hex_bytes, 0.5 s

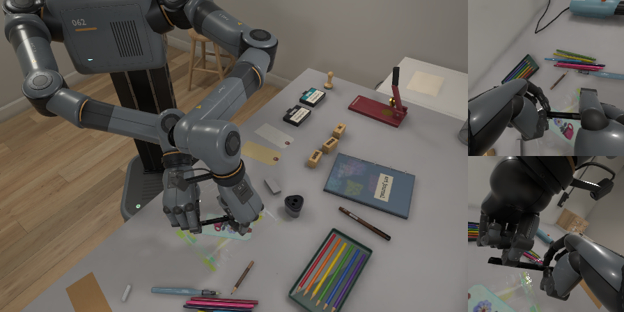R -108 599 373, 17 94 -30, -7 -29 -95, 0, tips 16 36 107, 25 54 109, 6 45 63, -14 43 57. L -34 601 395, -25 92 31, -71 -39 59, 0, tips 14 -44 106, 24 -54 114, 6 -44 68, -13 -42 60. Camera 696, -3 72 70, 100 5 0

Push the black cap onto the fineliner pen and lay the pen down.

800800800800800800FFF7FC7C582C8008328348008008008008008007FA7ED7E2800800800FCE80C89081280F7767E8800800814801804814
